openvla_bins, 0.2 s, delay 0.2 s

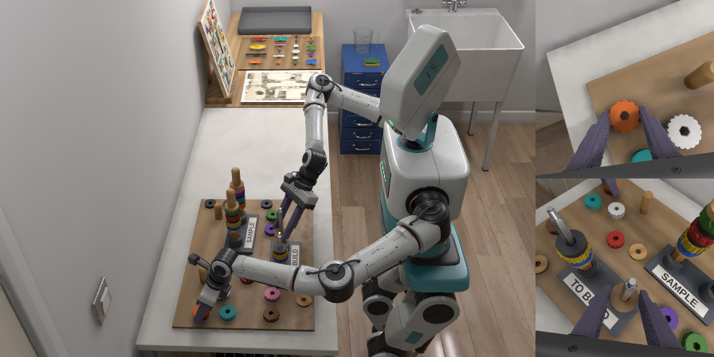R 45 167 1764, -39 86 33, -53 -50 68, 46. L -196 396 1622, -32 67 67, 30 -60 74, 48. Base. Camera 1335, -4 -78 -62

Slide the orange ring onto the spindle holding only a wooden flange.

128 128 128 128 128 128 126 128 128 128 128 128 128 77 128 128 128
